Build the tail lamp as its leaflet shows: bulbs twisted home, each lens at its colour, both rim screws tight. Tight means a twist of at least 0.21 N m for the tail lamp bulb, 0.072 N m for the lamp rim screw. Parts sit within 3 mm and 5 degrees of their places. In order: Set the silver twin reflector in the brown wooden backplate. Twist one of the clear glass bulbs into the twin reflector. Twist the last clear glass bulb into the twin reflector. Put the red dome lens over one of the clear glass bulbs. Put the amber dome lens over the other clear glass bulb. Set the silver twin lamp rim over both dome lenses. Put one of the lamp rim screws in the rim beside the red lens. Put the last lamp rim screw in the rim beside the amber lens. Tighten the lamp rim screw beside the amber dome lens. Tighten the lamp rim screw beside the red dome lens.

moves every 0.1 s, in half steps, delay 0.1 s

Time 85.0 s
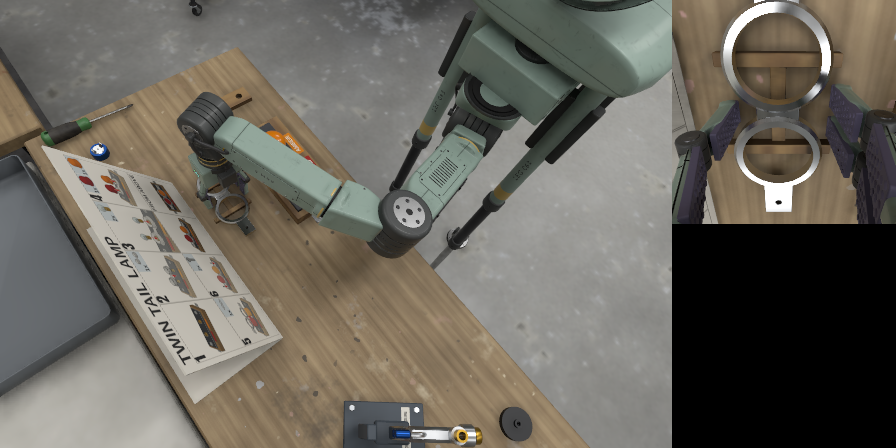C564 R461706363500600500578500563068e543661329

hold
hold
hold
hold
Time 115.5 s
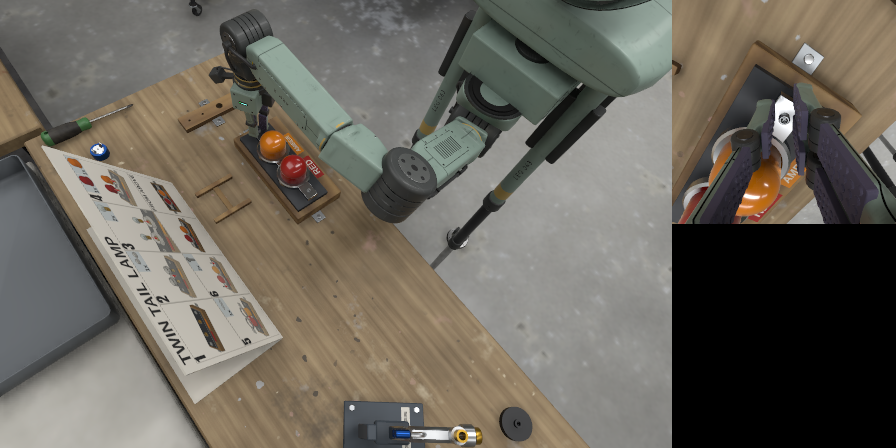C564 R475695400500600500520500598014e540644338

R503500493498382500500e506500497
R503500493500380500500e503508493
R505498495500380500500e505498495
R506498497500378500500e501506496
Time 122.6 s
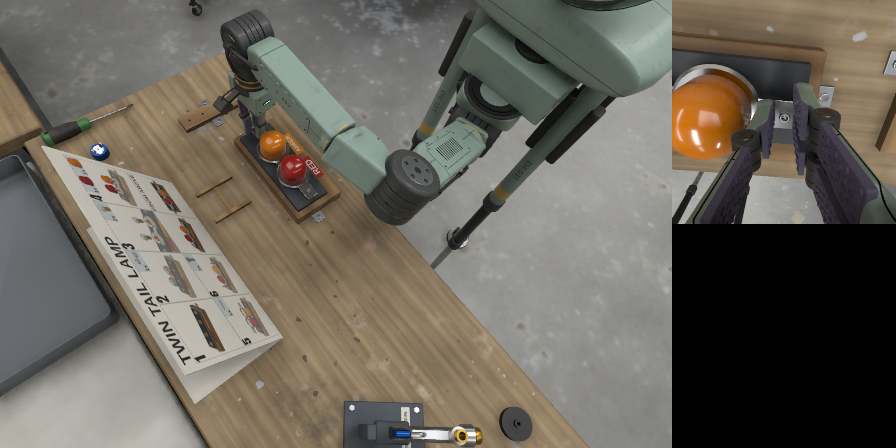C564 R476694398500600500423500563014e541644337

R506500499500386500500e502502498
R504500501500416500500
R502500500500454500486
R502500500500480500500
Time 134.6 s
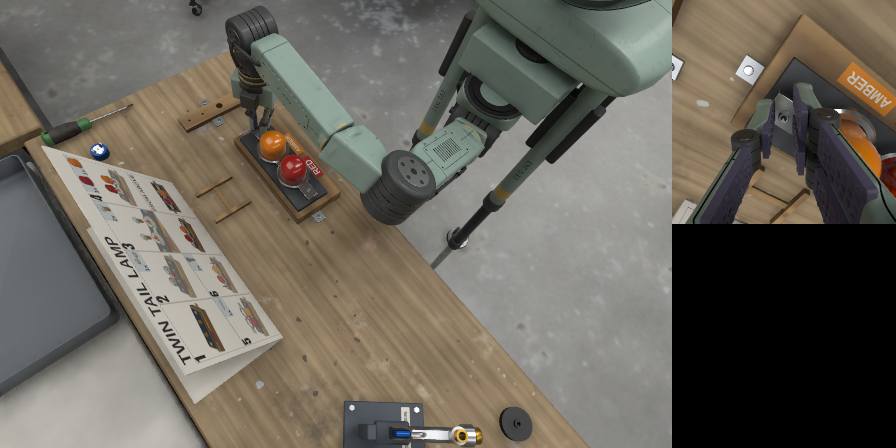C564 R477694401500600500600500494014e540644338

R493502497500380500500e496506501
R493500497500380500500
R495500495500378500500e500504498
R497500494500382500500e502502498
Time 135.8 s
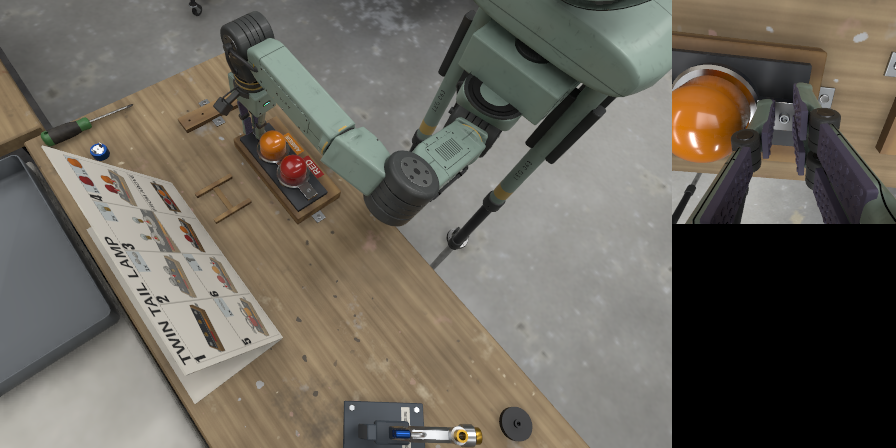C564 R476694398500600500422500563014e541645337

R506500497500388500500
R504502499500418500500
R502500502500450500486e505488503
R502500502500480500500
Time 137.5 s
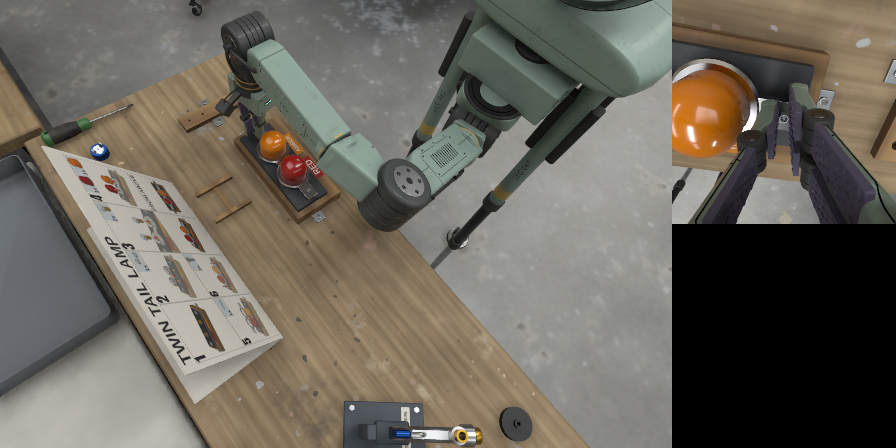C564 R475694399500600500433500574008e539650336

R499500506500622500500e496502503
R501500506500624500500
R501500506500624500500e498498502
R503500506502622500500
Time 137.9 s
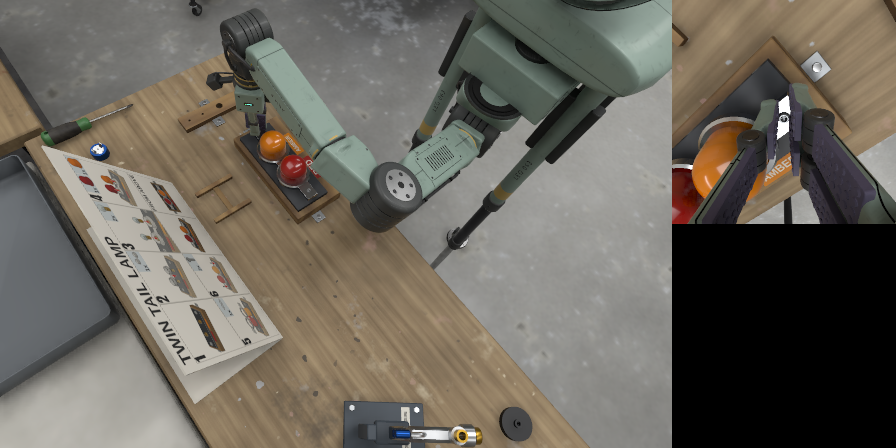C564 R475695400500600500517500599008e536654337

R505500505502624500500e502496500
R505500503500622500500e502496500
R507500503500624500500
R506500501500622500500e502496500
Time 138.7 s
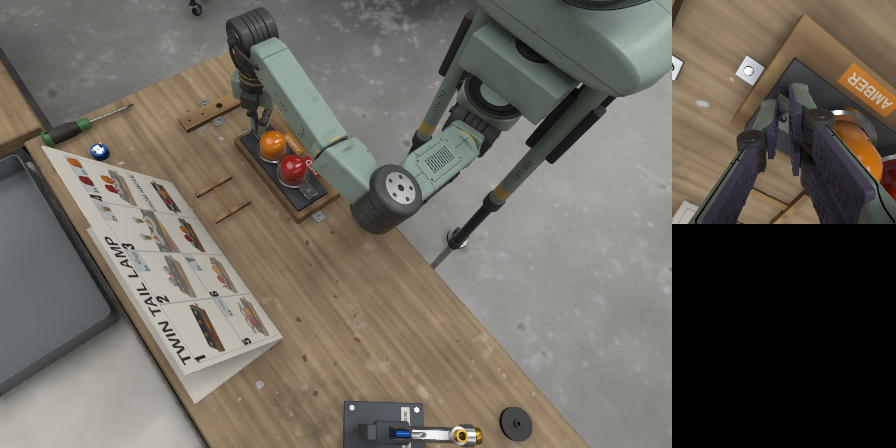C564 R477695401500600500592500462008e537653336

R505500495500616500510e506494497
R503500495498576500506
hold
R500500500500504500500
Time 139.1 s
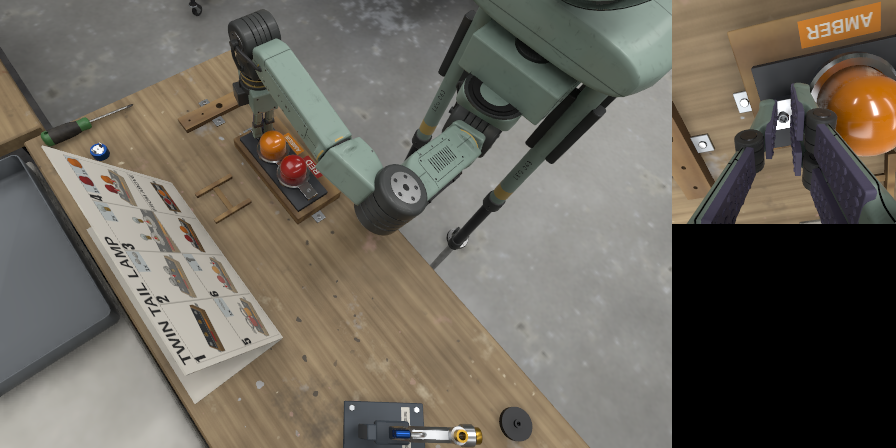C564 R478695400500600500541500409013e538652335

R498500502500492500500
R498498502500452500500
R497498505500406500500
R495498505500382500500
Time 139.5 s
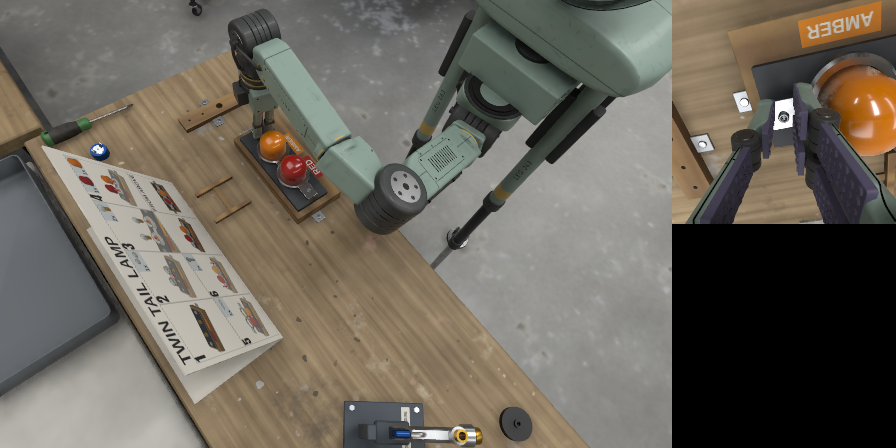C564 R478694400500600500559500419014e539650336

R494498503500380500500
R494498503500382500500e505482505
R494500501502380500500e503490504
R492502499502378500500e500496502
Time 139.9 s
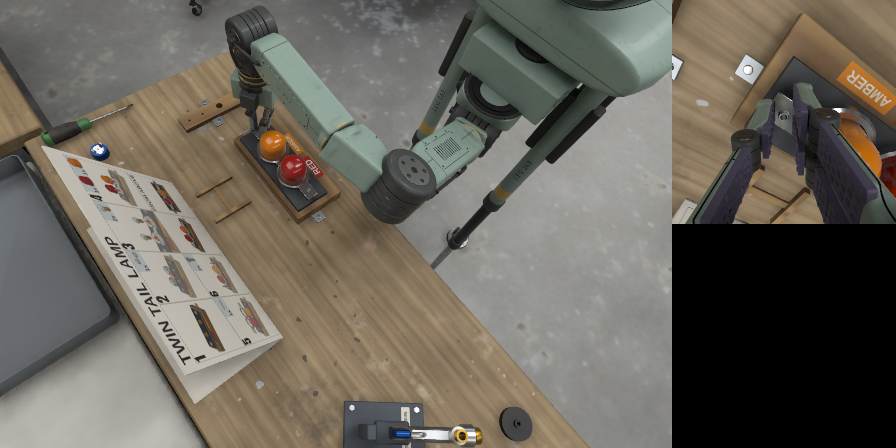C564 R477694401500600499599500483014e540645338

R493502497500380500500e500500500
R495502497498380500500e498504500
R495502495498380500500e500504498
R497500494500378500500e504496499
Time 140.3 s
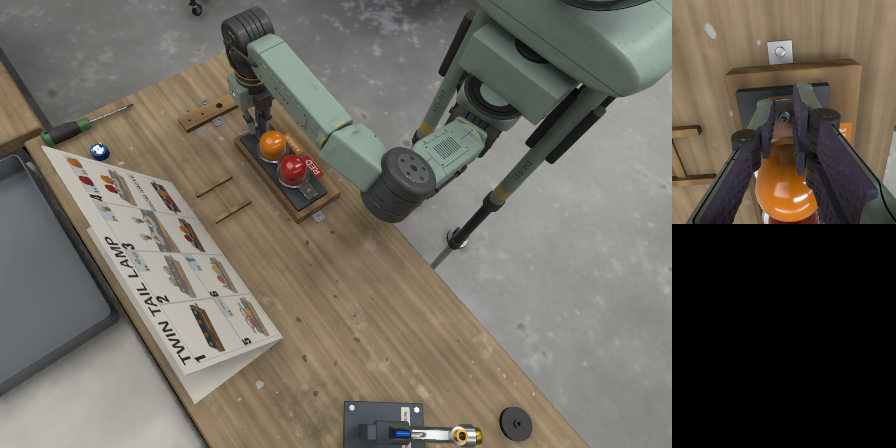C564 R476694401500600500576500565014e539645338

R497500494500380500500e503502495
R499500494500380500500
R499500494500380500500e503502495
R503498493500380500500e505500495
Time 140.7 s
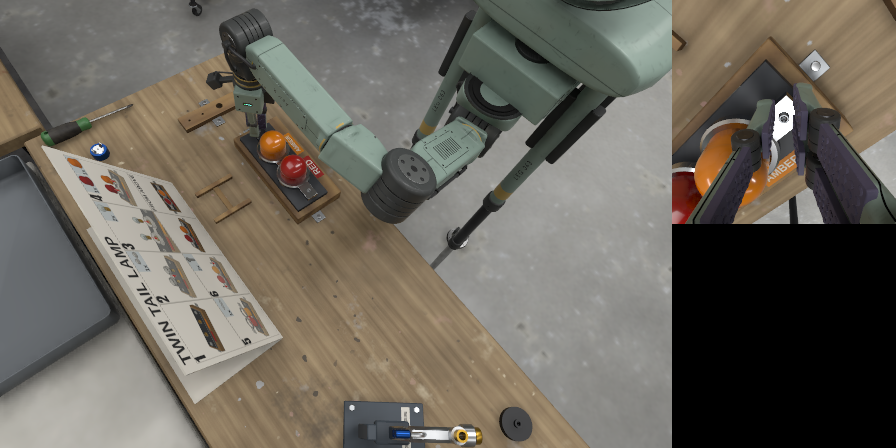C564 R475695400500600500498500600014e540644338

R503500493500382500500e503508493
R505498495498382500500e506498497
R506498497500380500500e503504495
R506498497500380500500e506496497
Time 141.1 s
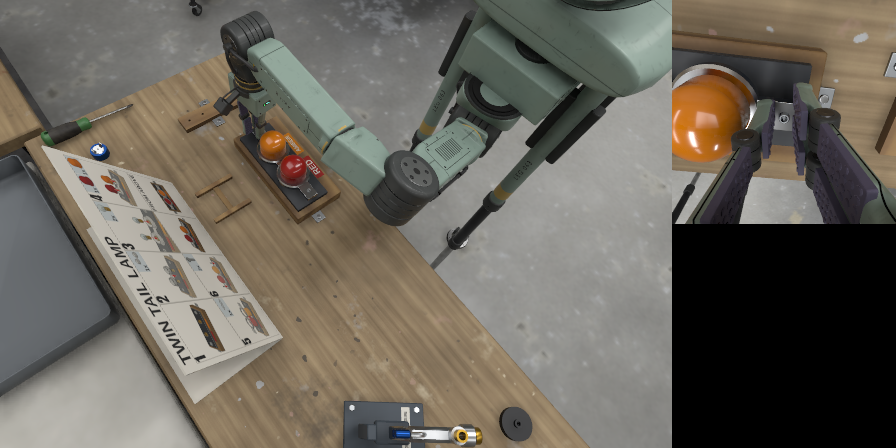C564 R476694398500600500422500562014e541644337

R506500497500388500500
R504502499500422500500
R502502502500458500500e500502498
R500502500500480500500e491522495
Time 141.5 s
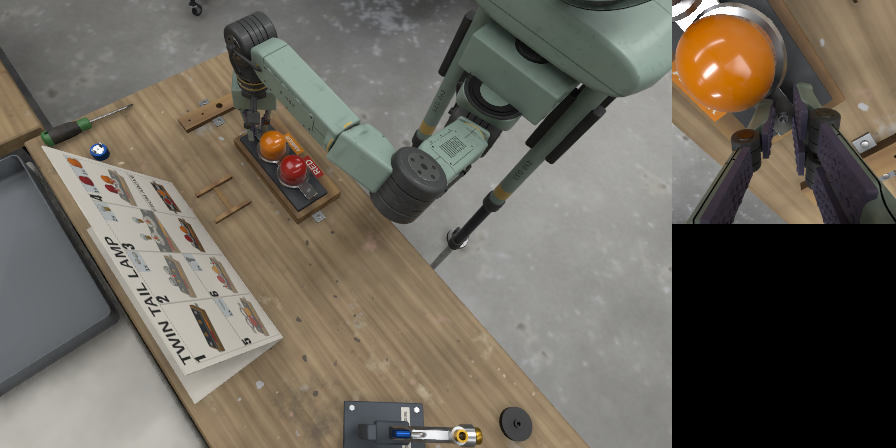C564 R477694398500600500400500492014e543641337

R500502500500490500486
R500500500500496500500e495512497
hold
hold
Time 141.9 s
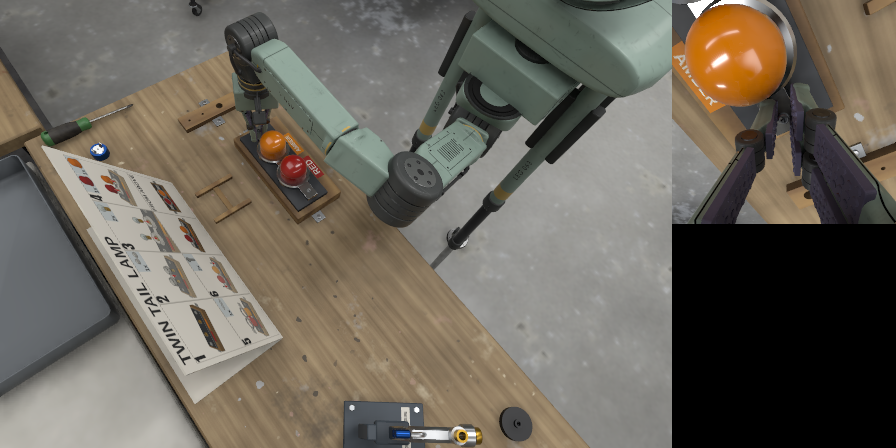C564 R477695398500600500402500481008e542645336

hold
hold
R500500500
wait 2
R496500501500550500500
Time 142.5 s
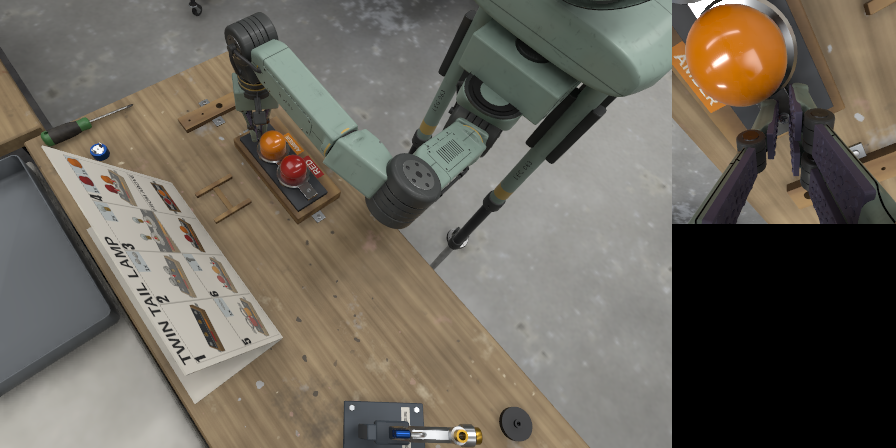C564 R477695398500600500402500482008e542645336

R494500501500600500500
R492500501500622500500
R494500503500620500500
R495500505500620500500
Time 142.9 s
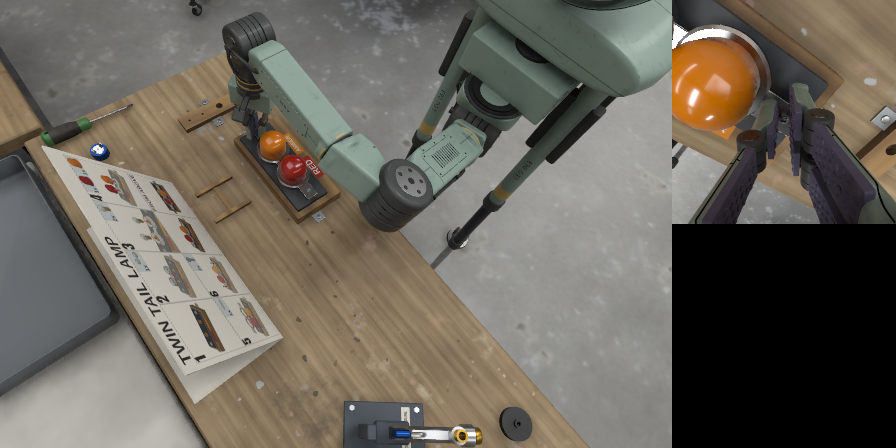C564 R476695398500600500408500539008e539650336

R497500505502624500500e492512503
R497500507502622500500
R499500506500622500500e496500503
R501500506500624500500e498496502
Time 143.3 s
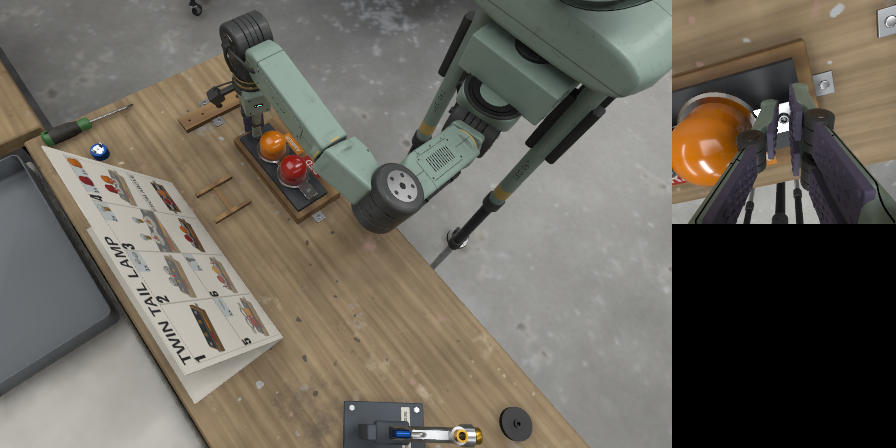C564 R475695399500600500482500598008e536653336

R503500506500624500500
R503500506500622500500e500496502
R505500505500624500500
R507500503500626500500e504492499
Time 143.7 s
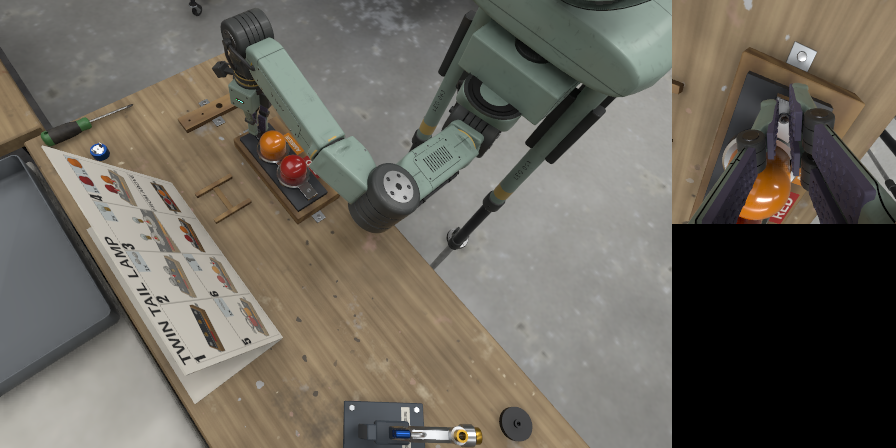C564 R475695401500600500557500582008e536653337

R506500501500624498500e502496500
R506500501500622498500
R508500499500624500500e504500497
R506500497500622500500e505500495
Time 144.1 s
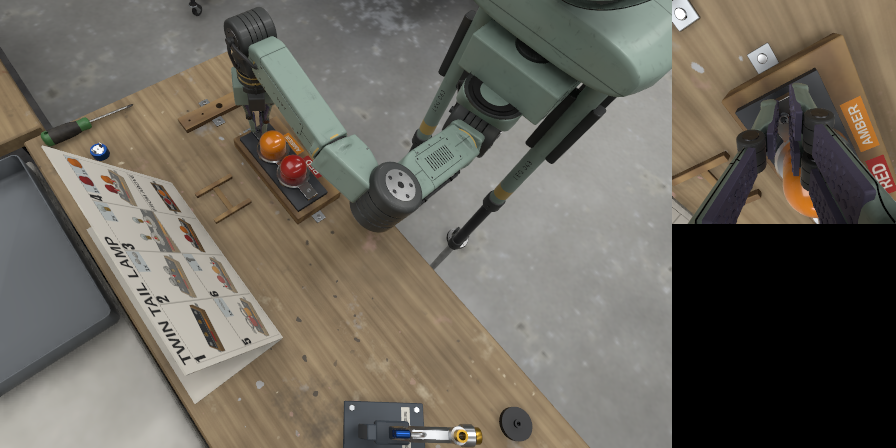C564 R477695401500600500600500505008e536654337

R505500495500622500500e508490497
R505500495500624500500
R503500493498612500510
R501500496498572500506
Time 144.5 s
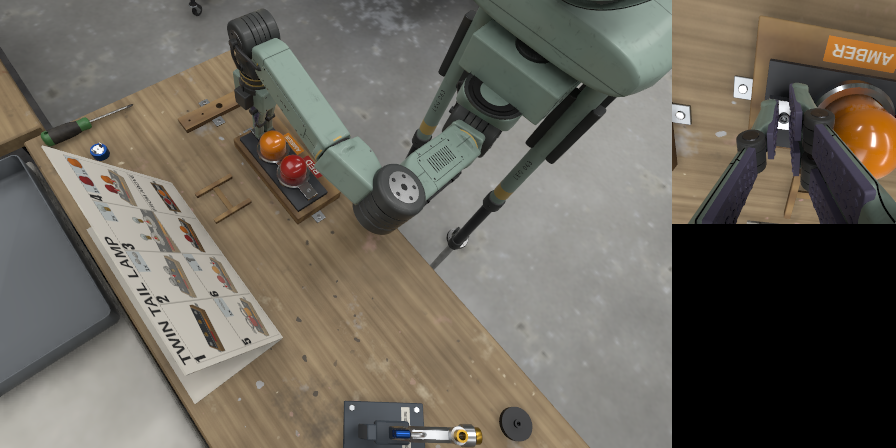C564 R478695401500600500558500419008e537655335

R502500498500526500500
hold
R500500502500492500500
R499498504500452498500e505476505
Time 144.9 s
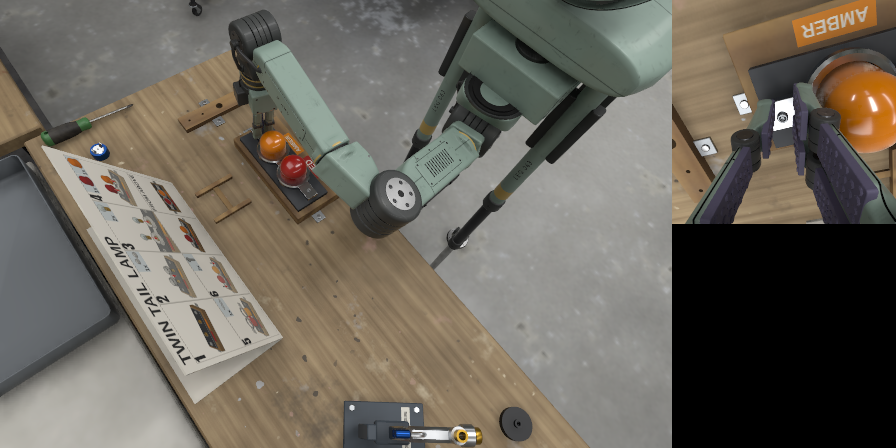C564 R478695400500600500539500408014e537656335

R497496505500408498500
R494496503500382500500
R494498503500380500500
R494500501500380500500
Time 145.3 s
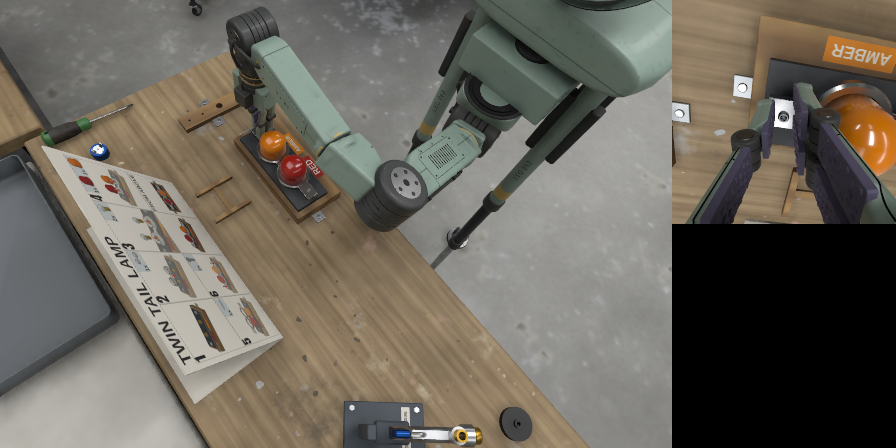C564 R478694401500600500582500443014e538650336

R492500501500378500500
R494502499500380500500e501492504
R494502499500380500500e500500500
R493502497500380502500e498506498
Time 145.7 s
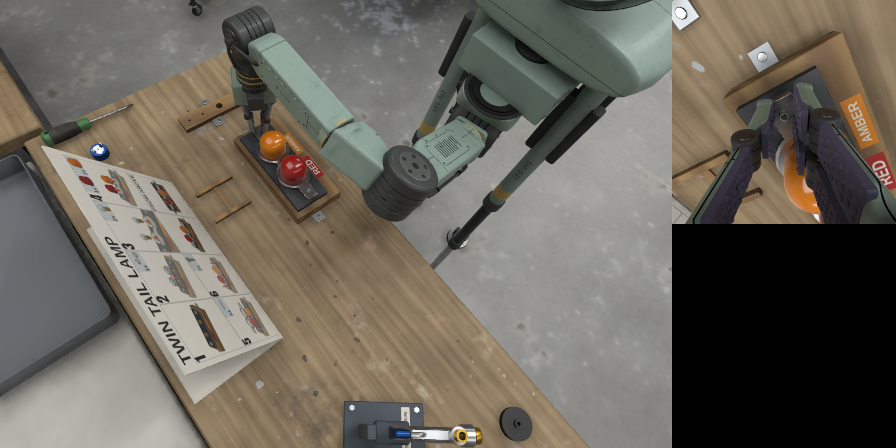C564 R476694401501600500593499537014e539644338

R495500495498380500500e502498500
R497500494500380500500e500504498
R497500494500380500500e504498497
R499500494500382500500e504498497
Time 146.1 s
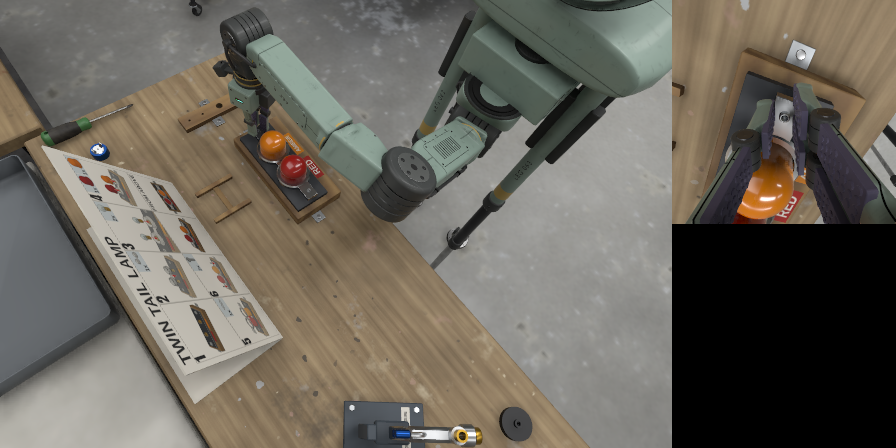C564 R475694400500600500530500595014e540644338

R501500494500380500500e504500497
R503500493500378500500e505502495
R503500493500380500500e505500495
R503498495500380500500e503500495
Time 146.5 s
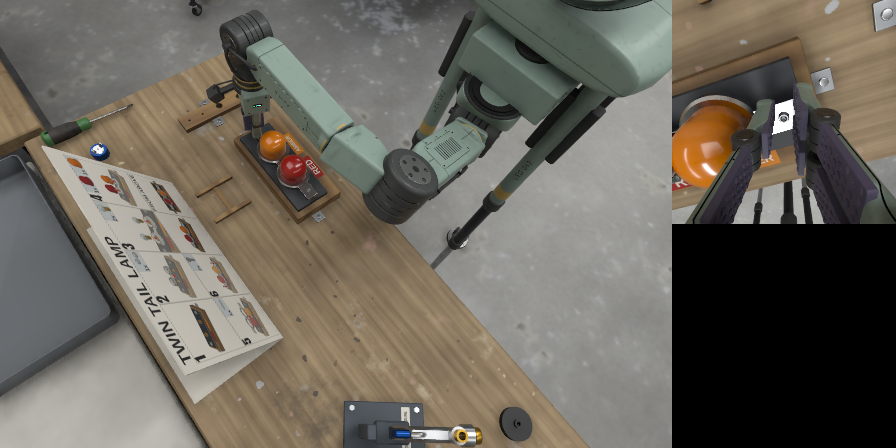C564 R475695399500600500456500590014e540644337

R505498495500380500500e503502495
R508498497500382500500e508492499
R508500499500386500500e504502497
R504502501500420500500e500504498
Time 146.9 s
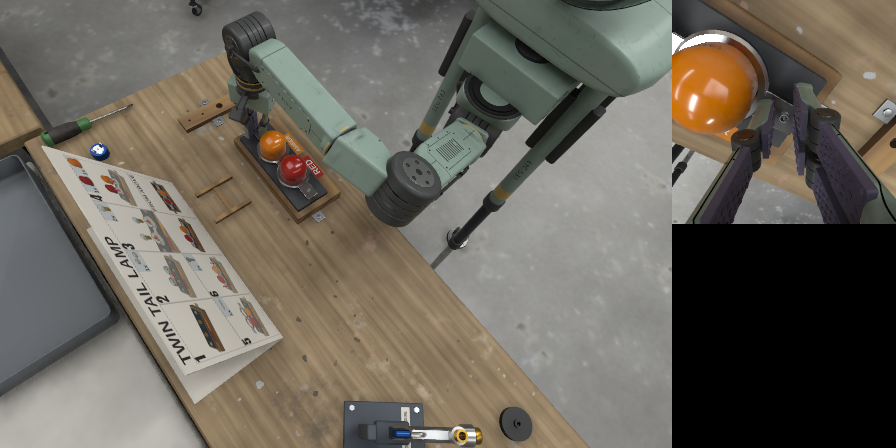C564 R476694398500600500403500524014e542644336

R502504500500454500500
R500504500500480498500
R500502500500490500486
R500500500500496500500
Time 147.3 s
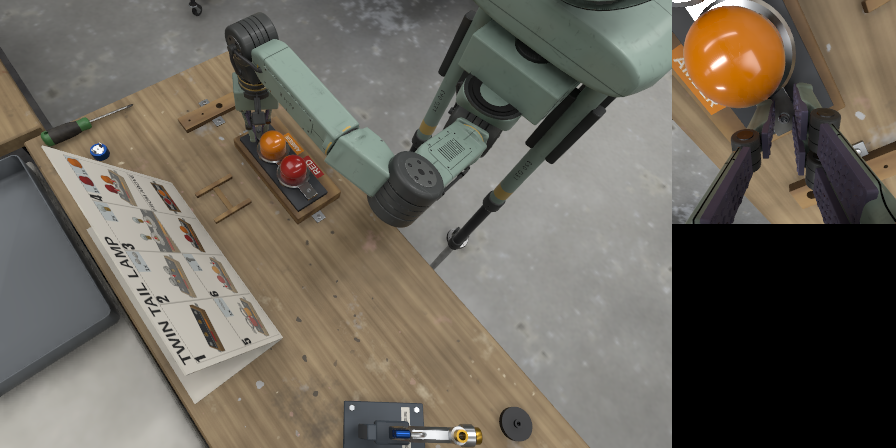C564 R477695398500600500402500482014e542644336

hold
hold
hold
hold
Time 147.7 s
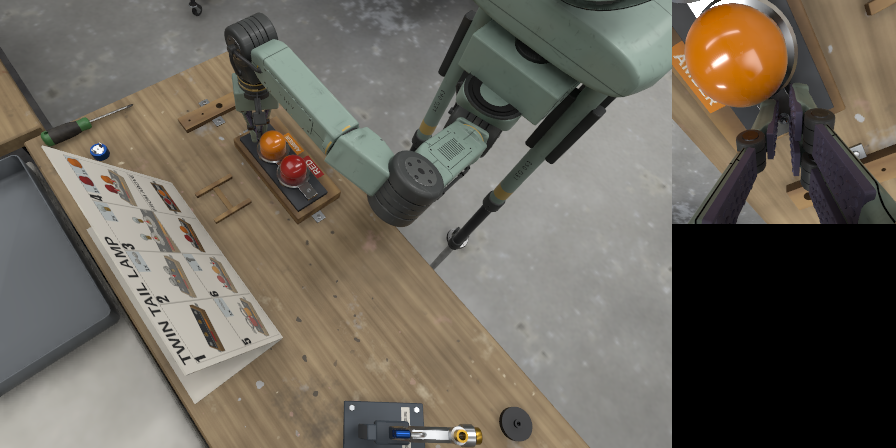C564 R477695398500600500402500481008e542644336

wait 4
R500496500
hold
hold
R498496500500550500500
R494496501500600500500
R494496503500620500500e479542497
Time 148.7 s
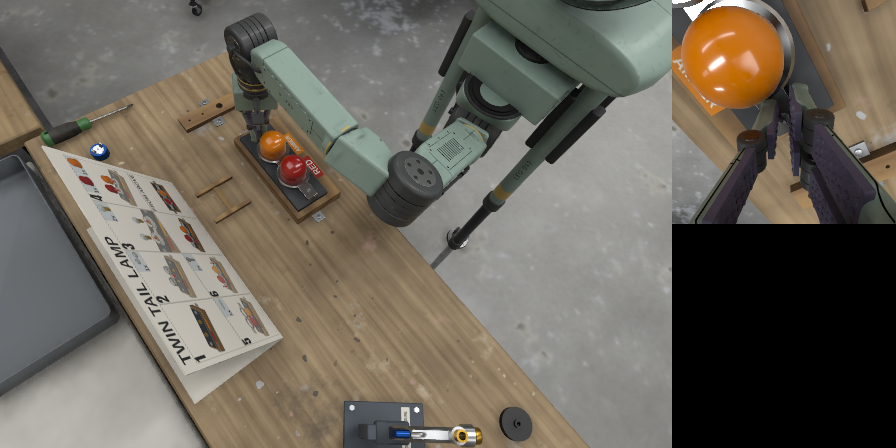C564 R477695398500600500400500495008e542645336

R494496503502622500500
R497496505502622500500
R497496507500624500500e490516502
R499498506500622500500e496502503
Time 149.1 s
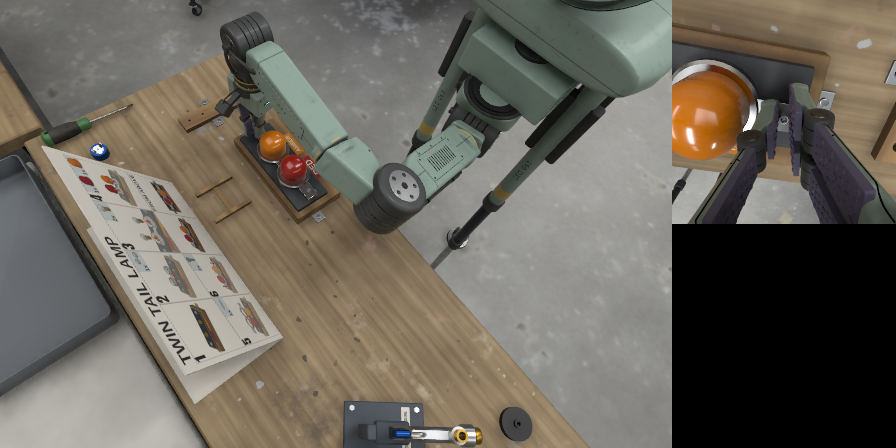C564 R475695399500600500433500574008e537653336

R501498506502622500500e498498502
R501498506502624500500e500494502
R503498506500624500500
R505498505500624500500e498498502
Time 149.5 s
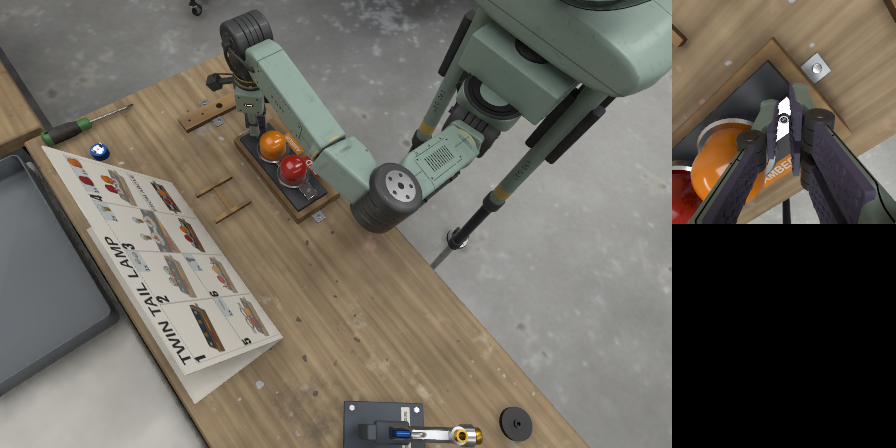C564 R475695400500600500526500596008e536653337

R507498505500626500500e500496502
R507498503500622500500
R509498503500624500500e502496500
R508498501500624498500e500498500
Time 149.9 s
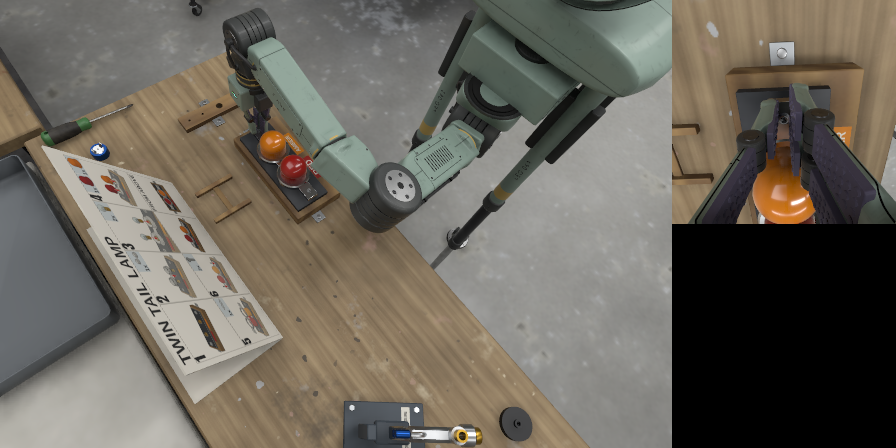C564 R476695401500600500587500549008e536654336

R508498499498622498500e504490499
R508498497498622500500e504498497
R507498495500624500500e503504495
R505498495500622500500e506498497
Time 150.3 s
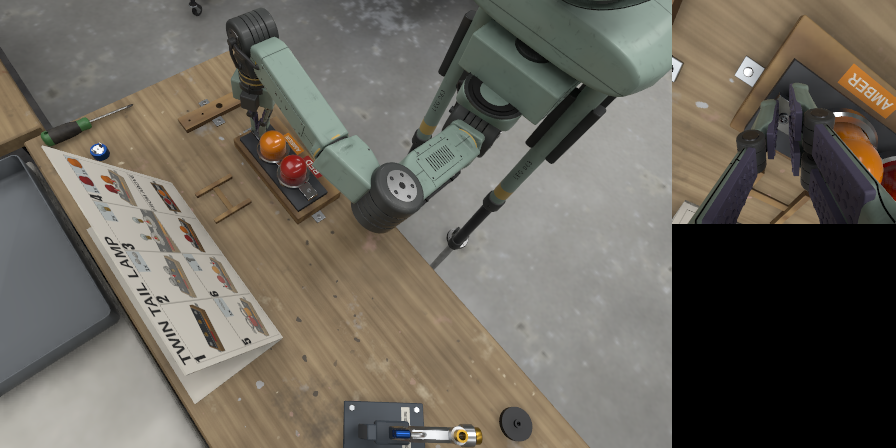C564 R477695401500600500592500462008e537653336

R505498493500614500510
R501498496498574500506
hold
hold
